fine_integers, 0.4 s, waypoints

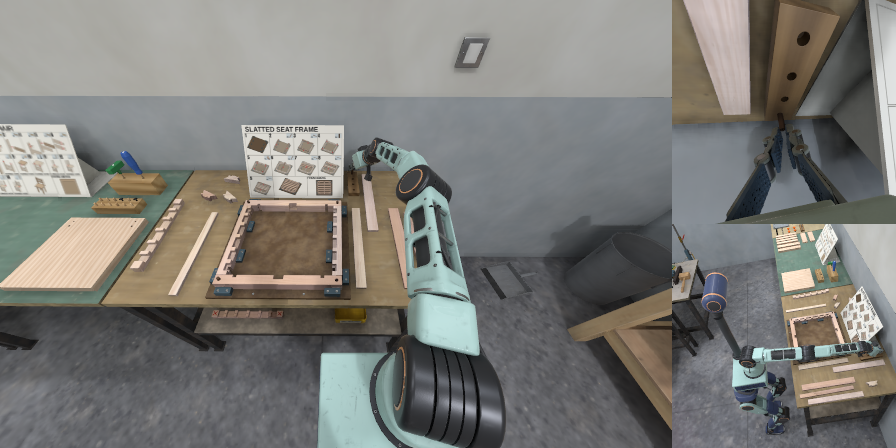R 904 53 66, 65 28 -71, -40 91 0, 9. Base. Head 0 49. Camera -2 135 688, 66 0 -75, 0 -100 0
90428,5315,6607,-4911,23125,1970,855,0,0,0,-6,8514

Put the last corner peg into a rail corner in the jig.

88508,5066,12412,-5244,23146,2019,0,3,23,1,-14,8490
